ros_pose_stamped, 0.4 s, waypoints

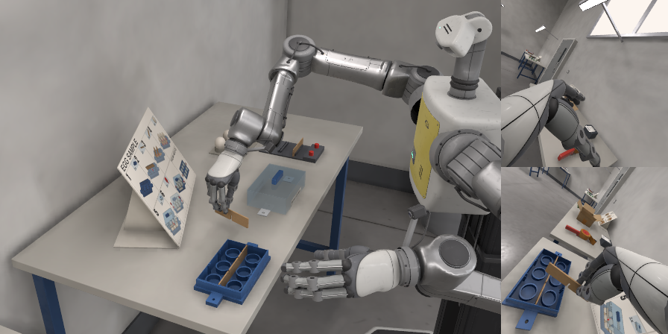R 641 101 157, 3 7 -100, 50 86 7, 0, tips 17 43 134, 26 57 135, 7 56 135, -11 46 60. L 430 579 373, 89 -37 -26, -43 -86 -27, 104, tips 9 10 133, 25 -112 135, 7 -113 135, -11 -113 131. Base. Camera 460 1280 936, 8 -87 -48, -100 -10 1
right_pose: {position: {x: 0.6413, y: 0.1011, z: 0.1570}, orientation: {x: 0.259, y: 0.965, z: 0.036, w: 0.008}}
right_gripper: {position: 0.0000}
right_thumb: {thumb_x: 0.0173, thumb_y: 0.0430, thumb_z: 0.1340}
right_index: {index_x: 0.0262, index_y: 0.0574, index_z: 0.1353}
right_middle: {middle_x: 0.0068, middle_y: 0.0562, middle_z: 0.1351}
right_ring: {ring_x: -0.0112, ring_y: 0.0463, ring_z: 0.0603}
left_pose: {position: {x: 0.4301, y: 0.5788, z: 0.3731}, orientation: {x: 0.750, y: -0.263, z: 0.606, w: 0.033}}
left_gripper: {position: 0.1037}
left_thumb: {thumb_x: 0.0088, thumb_y: 0.0099, thumb_z: 0.1331}
left_index: {index_x: 0.0249, index_y: -0.1125, index_z: 0.1348}
left_middle: {middle_x: 0.0065, middle_y: -0.1126, middle_z: 0.1353}
left_ring: {ring_x: -0.0114, ring_y: -0.1132, ring_z: 0.1313}
base: {forward: 0.0000, left: 0.0000, turn_left: 0.000}

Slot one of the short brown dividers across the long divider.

right_pose: {position: {x: 0.6430, y: 0.1942, z: 0.1262}, orientation: {x: 0.174, y: 0.984, z: 0.043, w: 0.007}}
right_thumb: {thumb_x: 0.0163, thumb_y: 0.0621, thumb_z: 0.1261}
right_index: {index_x: 0.0233, index_y: 0.0486, index_z: 0.1310}
right_middle: {middle_x: 0.0063, middle_y: 0.0472, middle_z: 0.1301}
right_ring: {ring_x: -0.0112, ring_y: 0.0458, ring_z: 0.0603}
left_pose: {position: {x: 0.4300, y: 0.5782, z: 0.3732}, orientation: {x: 0.750, y: -0.263, z: 0.606, w: 0.033}}
left_middle: {middle_x: 0.0065, middle_y: -0.1125, middle_z: 0.1353}
base: {forward: 0.0000, left: 0.0001, turn_left: 0.000}
